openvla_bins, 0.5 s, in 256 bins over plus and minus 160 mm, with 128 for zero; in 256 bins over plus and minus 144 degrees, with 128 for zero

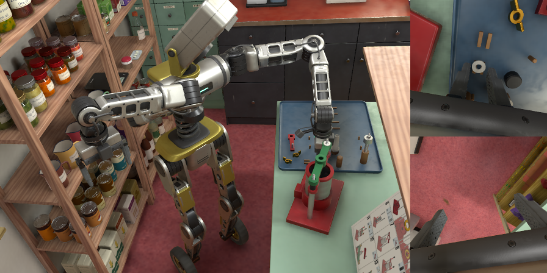R -268 95 1100, 11 75 65, 79 -46 40, 110. L 446 80 1536, 11 75 65, 20 -66 73, 27. Base. Camera 2031, -11 -75 -65

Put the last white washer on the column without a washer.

128 128 128 128 128 128 255 129 134 133 128 128 128 63 128 128 128
